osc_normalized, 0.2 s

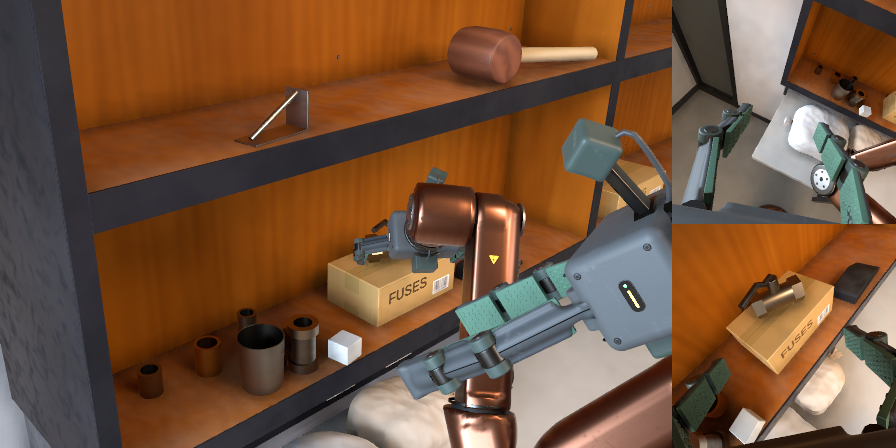R 427 -594 152, 8 -79 -61, -99 -10 0, 138. L 432 9 381, 65 -40 -64, -52 -85 0, 83. Camera 504 454 667, 3 -91 -40, -100 -4 1

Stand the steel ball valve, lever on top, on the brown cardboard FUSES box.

done
